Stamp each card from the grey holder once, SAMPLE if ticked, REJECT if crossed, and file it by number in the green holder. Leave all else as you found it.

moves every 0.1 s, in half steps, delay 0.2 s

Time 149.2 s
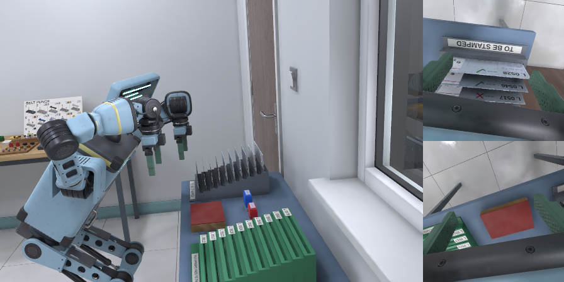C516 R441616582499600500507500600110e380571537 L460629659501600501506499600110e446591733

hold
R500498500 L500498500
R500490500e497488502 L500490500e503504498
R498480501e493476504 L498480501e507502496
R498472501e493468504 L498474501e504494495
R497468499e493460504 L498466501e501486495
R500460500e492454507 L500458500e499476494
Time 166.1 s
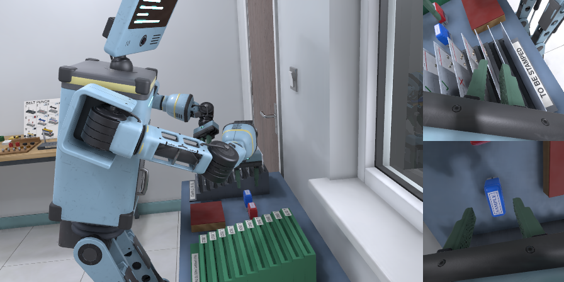C516 R522646599500600500400500494055e497594526 L482629662496562422414538535019e409575709

L475520529506470522500
L475520529506472522500
L476518530509472523500
L476516530509472523500
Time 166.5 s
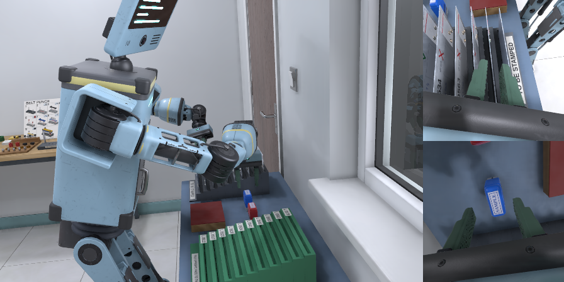C516 R522646599500600500400500494055e497594526 L477633669503565424403521514019e400579706

L479518524508478516500
L482518517504486511500e484498496
L490510511504492507500e493494500
L498504504
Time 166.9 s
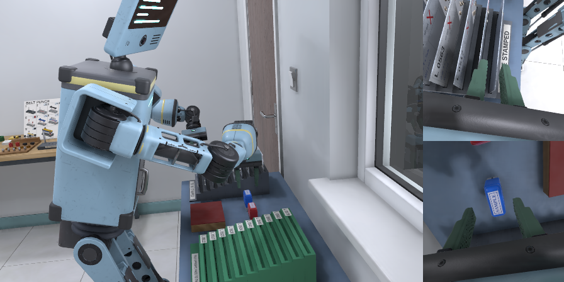C516 R522646599500600500400500494055e497594526 L472637675507570429400507497019e394580705

hold
hold
hold
hold
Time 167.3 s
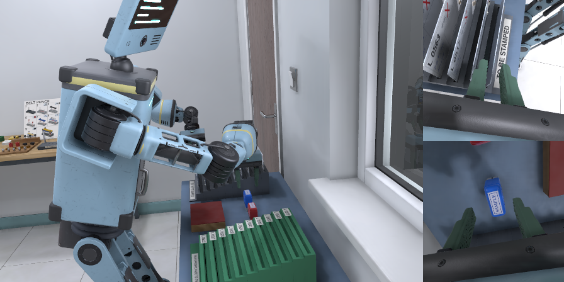C516 R522646599500600500400500494055e498594525 L471638676507571430400505494019e393579705

R499514505500498500500
R496528509 L500502500
R495538508501498502500 L502520499496500498500
R498540504 L505540497
R500544500 L503554498499498498500
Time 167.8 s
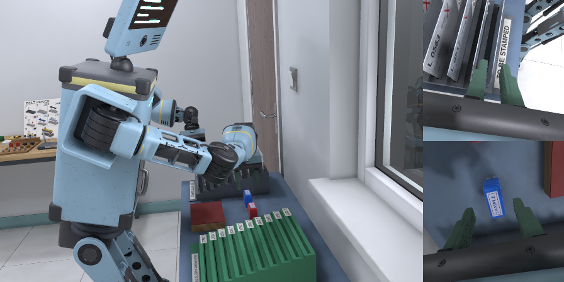C516 R521650601500600500400500493055e496596527 L471639675507571430400505495019e394580705

R500546500 L502558499
R500540500 L500552500
R500526500 L501536502
R500514500 L500518500
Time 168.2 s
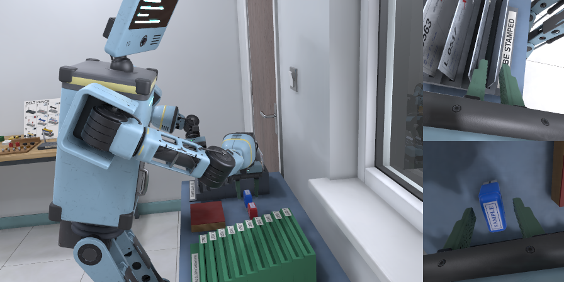C516 R521660601499600500400499492055e494599528 L472650675509570429400506494019e397582705

L500506500
hold
R500500500500500500460 L500500500500500500481
R500500500500500500460
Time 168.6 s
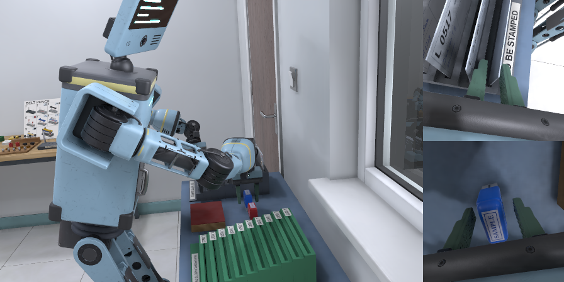C516 R521662601500600500400500493055e493600528 L472654675509570429400506494019e398583705

R500500500500500500460
R500500500500500500462
hold
hold
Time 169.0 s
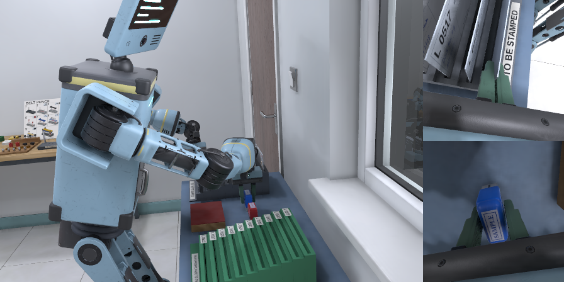C516 R521662601500600500400500493027e493600528 L472654675509570429400506494000e398583705

hold
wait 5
L500480500
L500460500
L497452499
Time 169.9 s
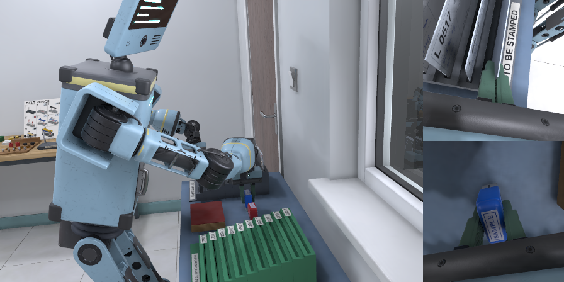C516 R521662601500600500400500493026e493600528 L472652675509570429400506494000e398582705

R500496500 L494452494498500501500
R500482500 L488462479493496504500
R499464498 L482472462487490510500e477498493
R493456492501494497500 L476480444482486517500
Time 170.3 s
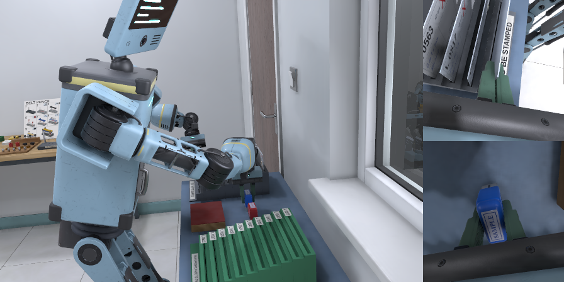C516 R521661601500600500400500492026e494599528 L471643673509568428400505492000e393581704

R486456485501486495500e517486466 L477486434479482520500
R479456473502476492500 L482490434477480521500
R477452462502470492500 L481494437477480523500
R477454453502466492500 L485498439478480522500
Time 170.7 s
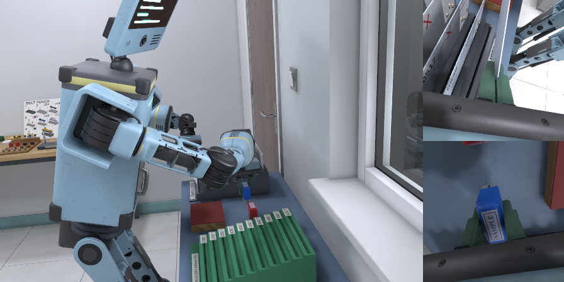C516 R518651597504600502402504482026e497597521 L466639660510558419403489480000e388582702

R479454450499466491500 L487498440477480521500
R480458447499464491500 L488500442477478521500
R483458445499464494500 L489504443477478521500
R486456441498464497500 L491504442477480521500e487510489
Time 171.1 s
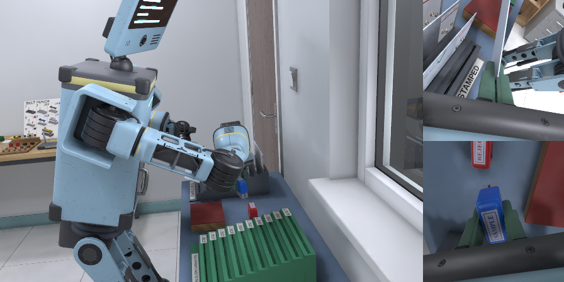C516 R514641586510599504410511457026e501594507 L463639647514546412410468469000e384585699

R487458440498464497500 L493504446477480521500
R488458437497464499500 L493506446478480522500
R489460434495466503500 L493508446478480522500
R489456434494466506500 L494508448479480520500
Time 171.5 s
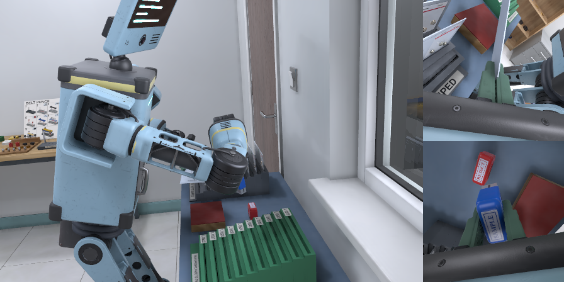C516 R511631573511599506426512434026e502589492 L462640634522533408423448463000e381588696

R489454434492466510500 L495510449479478520500
R485462444490472511500e507456456 L495510449477478521500
R484470458493480511500e508452467 L495512449477478521500
R478488478495486508500e503474482 L495512449478480522500
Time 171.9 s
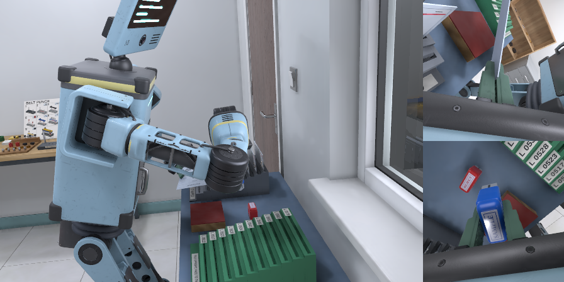C516 R508622559504600503444505417026e503581481 L461642622532521408439431462000e376594690

R470506497499488503500e499500498 L495512449477480521500
R466522518501484502500e501514513 L496514451479478520500
R466530532501480502500 L496516451479478520500
R467532538502478499500 L496514451477480521500
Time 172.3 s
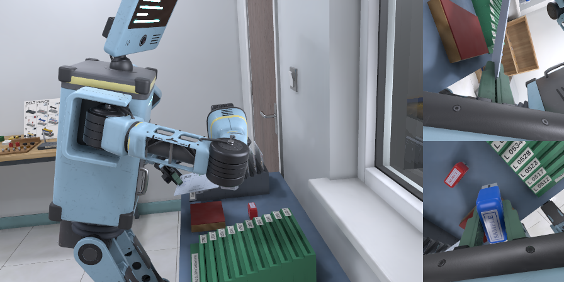C516 R502623557500600501454501411026e503579480 L460645611544512411457416467000e371600682

R467532538502478499500 L495516452477480521500
R465532539500478500500 L494518450477478521500
R464530538500478500500 L494520450479478520500
R464528538500476500500 L494520450479480520500
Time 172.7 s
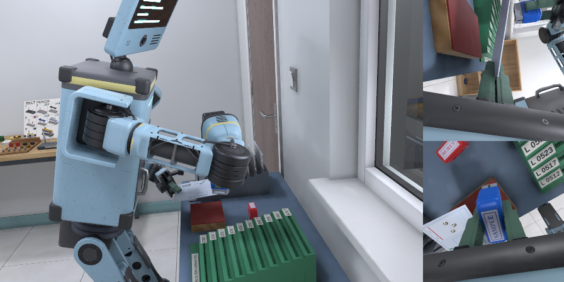C516 R494630566500600502469502405026e504583488 L459648600557504418475406478000e365606670

R464528538500476500500 L493520449477480521500
R464526538499478498500 L492524451479478520500
R461526537499476498500 L489526455480480517500
R460526535500476500500 L491524466484486512500
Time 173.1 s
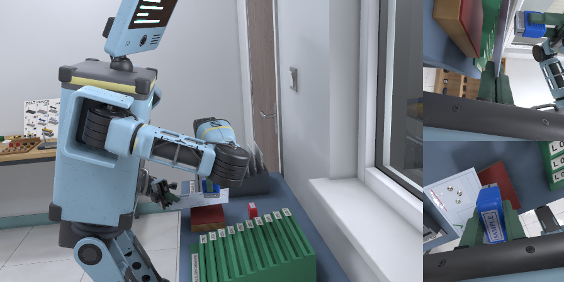C516 R486636574500600501487501401026e504587498 L458653589569501428493401492000e359610654

R462526534500478500500 L494522478491492508500
R472526528500484500500 L497514488
R482524520500490500500
R492514510500494500500 L500500500500500500500
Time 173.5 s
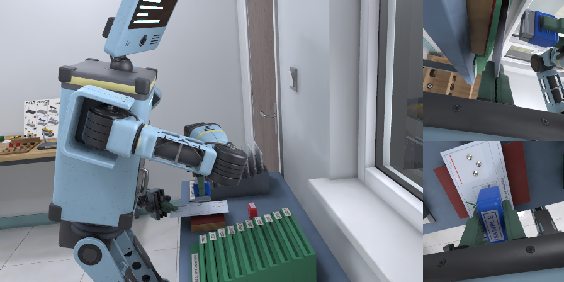C516 R479642581500600501503501400026e503590507 L456657583574499433499400500000e357611644

hold
hold
hold
hold
R496518500 L501510502
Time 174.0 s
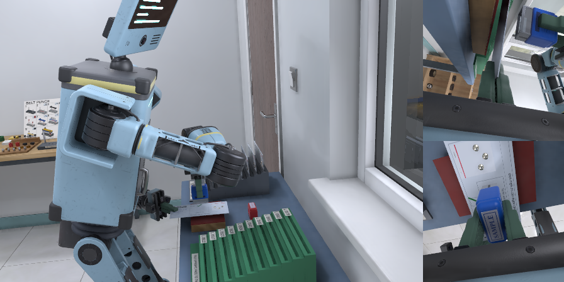C516 R478644583500600501506501400026e502591508 L456657583574499433500400500000e357611644

R492536502 L501518502
R489544502500502500500 L500514500
R492544502 L500504500498500501500
R496538500 L500500500
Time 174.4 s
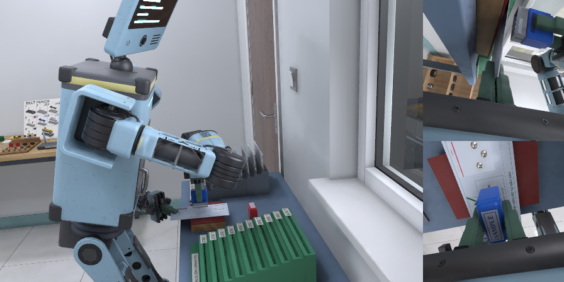C516 R476650583500600500505500400026e501594509 L456660583574499433500400500000e358613643

R498534501
R500532500
R500532500499500498500
R500522500
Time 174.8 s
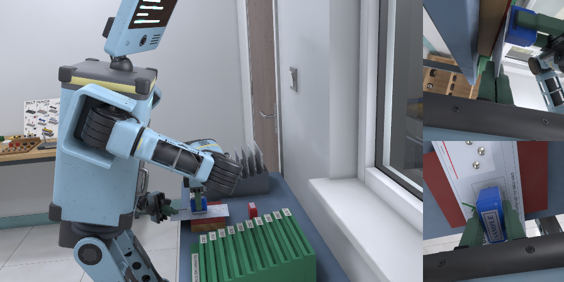C516 R476658583500600500505500400026e499598509 L456660583574499433500400501000e358613643

hold
hold
R499490498
R499466498
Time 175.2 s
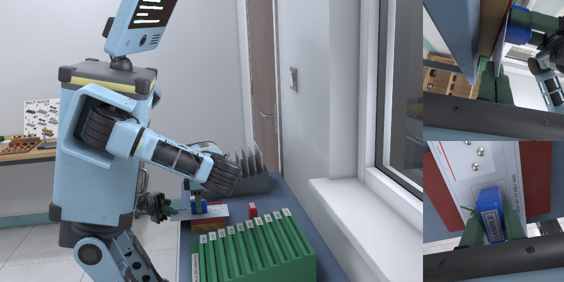C516 R476659583500600500505500400026e498598509 L456660583574499433500400501000e358613643

R501458495
R507460484502496496500
R519464458507490491500
R530470433509486488500 L500498500
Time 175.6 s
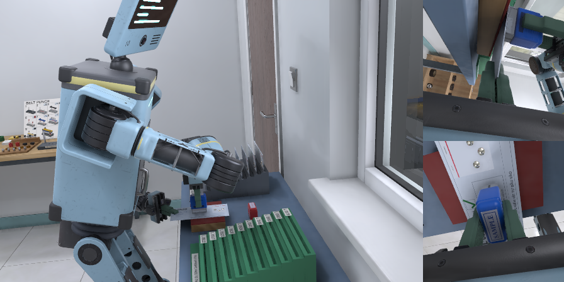C516 R476651582502600501506501400026e501594508 L456660583574499433500400501000e358613643

R540470418509484488500 L501486497502500499500
R545464412506484490500 L502470496502502496500
R545456412504484491500 L506466494507510491500
R543450416501486495500 L510466489511516487500
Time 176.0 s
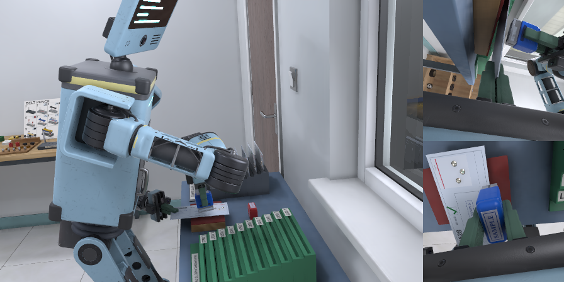C516 R485644565510599508518506402026e503587486 L457656583574499432499400500000e358612645

R543444421499490498500 L515464486515522482500
R540438423497494502500 L519466482517526478500
R533432427496496505500 L521470480517526478500
R530424429494500506500 L521470480517524478500
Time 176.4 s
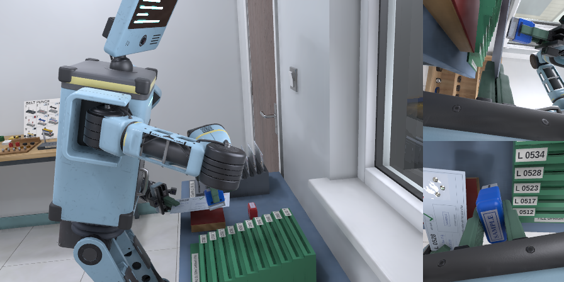C516 R494631547511599509526506404026e499574465 L460649580562498422485402490000e365614656

R522418431494504506500 L520474479519524477500
R515418435493506509500 L520476479520526479500
R510414436493510509500 L523478477520526479500
R506412436493512509500e464444456 L523480477519524477500
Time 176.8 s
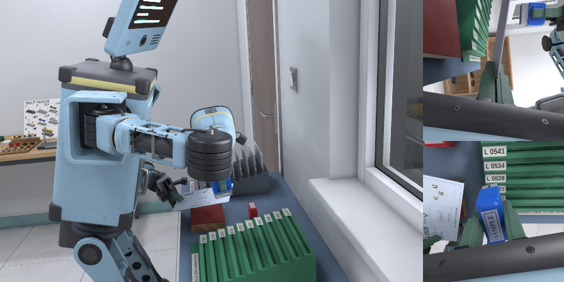C516 R499614532506600505524503403026e492562451 L464643575546501411466408481000e380618670

R500412437495514508500 L524482474519524477500
R495414438496514505500 L525484471520524479500
R495418433498514504500 L526484470520524479500
R496424430498514504500 L526486470519522477500
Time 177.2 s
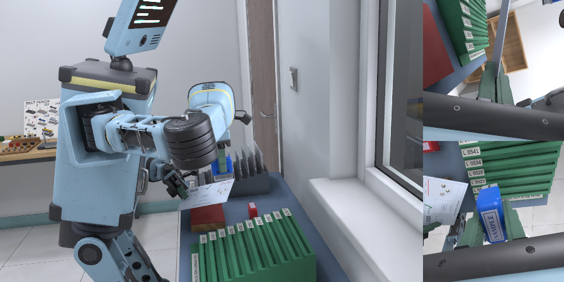C516 R499594517502600501514501401026e483551441 L469639569529509405447419476000e403621679

R500440437498510501500 L528490469519522477500
R504458449498506501500 L529490466522522478500
R506480471 L531492463522522478500
R504494491 L533492462521522476500
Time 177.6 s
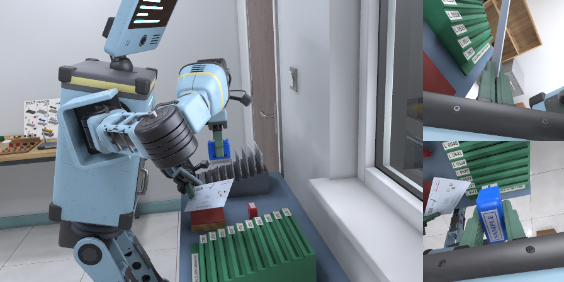C516 R499580504500600500506500400026e473548434 L475636562515520403430433475000e421623678

L534494459521520476500
L535496458521520476500
L535496453522520475500
L538496450522518475500
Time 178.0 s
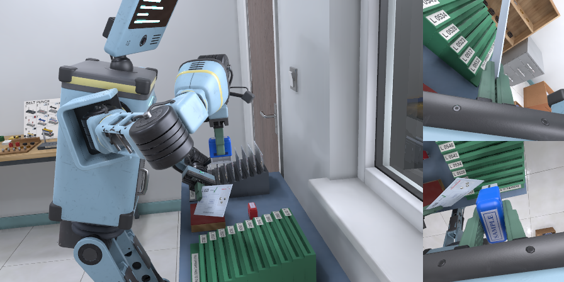C516 R500580503500600500506500400026e472548434 L482635553505534406415452478000e438627669

L538500447522516475500
L542500445522516475500
L542502442522516475500
L541504440522516475500
